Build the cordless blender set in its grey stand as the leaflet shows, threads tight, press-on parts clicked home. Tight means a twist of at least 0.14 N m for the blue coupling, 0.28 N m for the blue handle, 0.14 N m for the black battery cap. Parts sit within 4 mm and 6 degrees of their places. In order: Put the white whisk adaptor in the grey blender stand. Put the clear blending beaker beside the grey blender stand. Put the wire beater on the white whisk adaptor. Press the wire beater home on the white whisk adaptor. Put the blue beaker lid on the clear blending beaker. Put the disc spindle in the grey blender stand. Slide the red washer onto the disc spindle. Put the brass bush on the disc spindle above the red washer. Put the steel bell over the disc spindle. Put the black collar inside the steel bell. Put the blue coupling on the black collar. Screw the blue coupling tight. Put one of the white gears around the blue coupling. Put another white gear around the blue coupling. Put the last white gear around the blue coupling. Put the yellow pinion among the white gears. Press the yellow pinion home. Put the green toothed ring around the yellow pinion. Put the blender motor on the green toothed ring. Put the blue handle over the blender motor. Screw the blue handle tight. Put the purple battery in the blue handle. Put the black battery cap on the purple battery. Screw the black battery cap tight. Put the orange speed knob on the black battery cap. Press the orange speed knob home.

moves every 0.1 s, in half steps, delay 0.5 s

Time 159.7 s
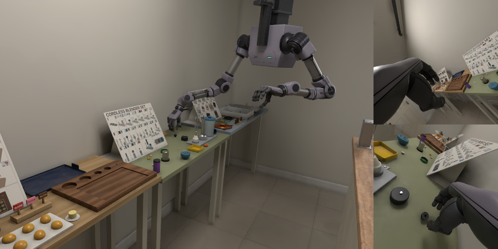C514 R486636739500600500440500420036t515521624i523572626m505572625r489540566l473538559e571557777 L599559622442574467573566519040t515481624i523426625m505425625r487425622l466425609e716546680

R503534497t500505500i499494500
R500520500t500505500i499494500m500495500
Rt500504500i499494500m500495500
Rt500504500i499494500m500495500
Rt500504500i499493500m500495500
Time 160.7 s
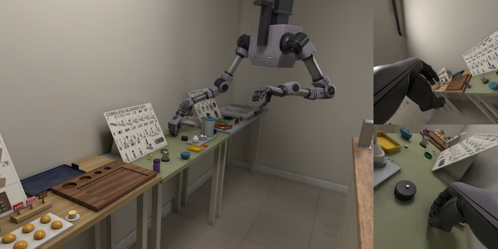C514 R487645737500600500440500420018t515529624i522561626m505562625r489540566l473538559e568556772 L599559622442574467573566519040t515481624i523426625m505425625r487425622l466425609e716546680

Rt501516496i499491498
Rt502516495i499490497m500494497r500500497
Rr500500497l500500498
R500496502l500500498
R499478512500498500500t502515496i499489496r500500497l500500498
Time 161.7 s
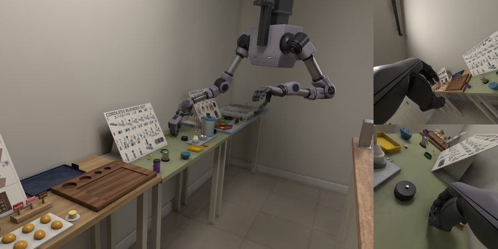C514 R487644737500600500440500420014t515530624i522560626m505559625r489540561l473538555e568556772 L599559622442574467573566519040t515481624i523426625m505425625r487425622l466425609e716546679

R500424559500484498500r500501499
R500426557500484498500r500501499l500501499
R499434553498486498500r500501499
R501448543498490500500
R499468524498494500500
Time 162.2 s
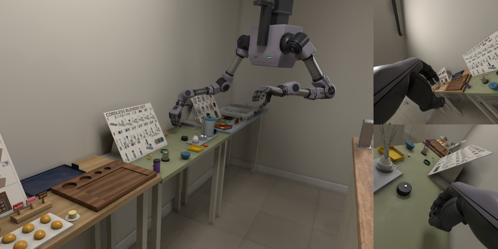C514 R488627749500600500448500414014t514530624i522559626m505558625r488541557l473539552e573556788 L599559622442574467573566519040t515481624i523426625m505425625r487425622l466425609e716546679

R500488510t503518494i499487495m500494497
Rt503516496i499488496m500495498
Rt503515496i499489496
hold
Rm500496498
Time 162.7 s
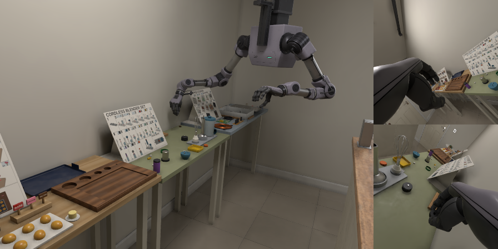C514 R488610763500600500459500409014t514530624i522559626m505558625r488543555l472540551e571549809 L599559622442574467573566519040t515481624i523426625m505425625r487425622l466425609e716546679

B501501499
B503504496
B505508492
B508513487
B511518482
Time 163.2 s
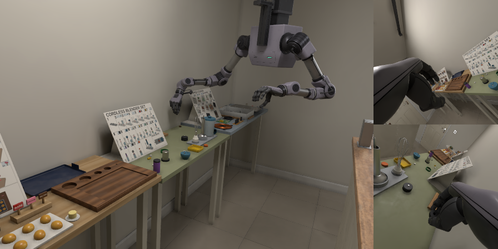C514 R488610763501600500459500409014t515530625i521559626m505558625r488543555l472540551e571547811 L599559622442574467573566519040t515481624i523426625m505425625r487425622l466425609e716546679

B513522477
B516526473
B519530469
B522534465
B524537462
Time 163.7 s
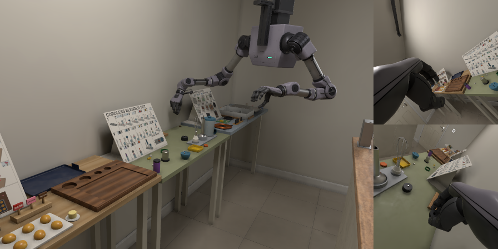C514 R489610763501600500457500410014t515530625i521559626m505558625r488543555l472540551e572547808 L596559618441574469574566517040t515481624i523426625m505425625r487425622l466425609e715546674

B526540458
B528543455
B530547451
B532550448
Ri499488495m500497499 B535553445
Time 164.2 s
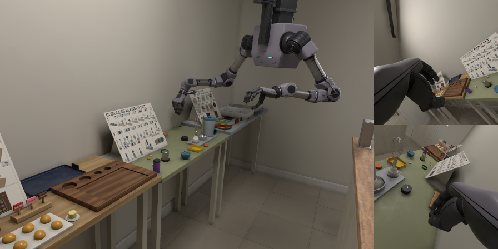C514 R492610762500600499447500415014t515530625i521559626m505558625r488543555l472540551e580547798 L583559606438574475575566508040t515481624i523426625m505425625r487425622l466425609e708546650

B537555442
B538556441
B539557439
B539558438
B541560436
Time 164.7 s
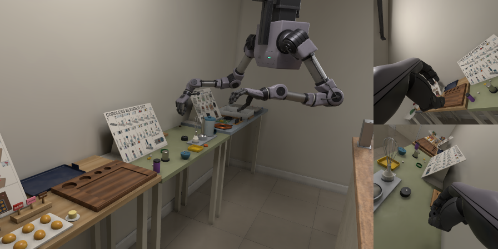C514 R499610759500600499433500426014t515530625i521559626m505558625r488543555l472540551e591547780 L560559589434574487575566495040t515481624i523426625m505425625r487425622l466425609e691546612

B542562434
B543563433
B542563434
B542563434
B543564433
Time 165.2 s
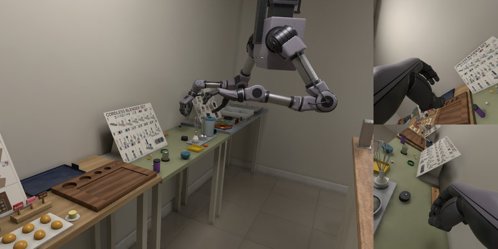C514 R505610754500600499418500443015t515530625i522559625m505559625r488543555l472540551e600547754 L527559575433574502572566478040t515481624i523426625m505425625r487425622l466425609e660546568

B543563434
B542561435
B541560436
B539558438
B538557440
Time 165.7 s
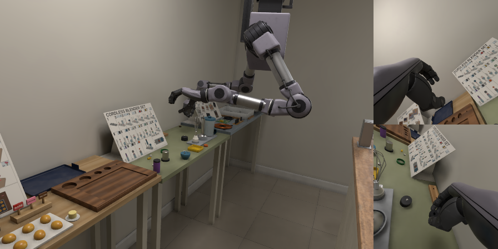C514 R510610746500600499406500465015t515530625i522559625m505559625r488543555l472540551e602547723 L488559567436574518565566461040t515481624i523426625m505425625r487425622l466425609e616546528

B537555442
B535554444
B534552445
B532548449
B530545452
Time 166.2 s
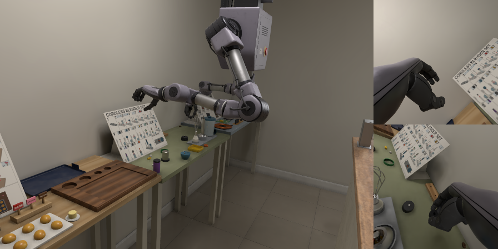C514 R513610738500600499401500488015t515530625i522559625m505559625r488543555l472540551e597547694 L449559570442574533553566447040t515481624i523426625m505425625r487425622l466425609e563546501

B528543456
B525540459
R500500500500500498500 B523537462
R500500500 B521532466
B518529470
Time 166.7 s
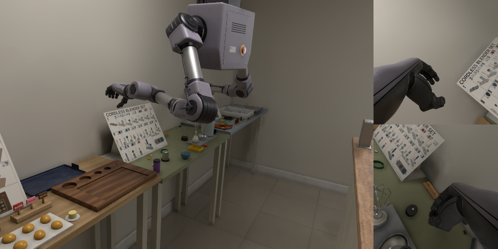C514 R515610731500600499400500509015t515530625i522559625m505559625r488543555l472540551e588547670 L418559579450574544542566437040t515481624i523426625m505425625r487425622l466425609e515546489

B515524475
B513520479
B510516484
B507512488
B504507492
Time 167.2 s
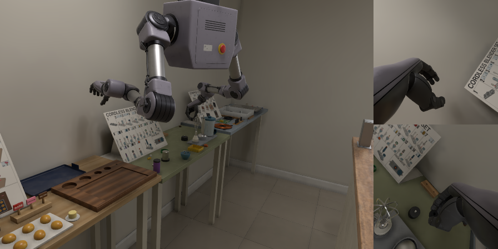C514 R514610725500600500403500524015t515530625i522559625m505559625r488543555l472540551e576548652 L395559590457574551531566431040t515481624i523426625m505425625r487425622l466425609e474546486

R502500500t501515496m500498500
hold
hold
hold
Rt504516496i499488496m500496498
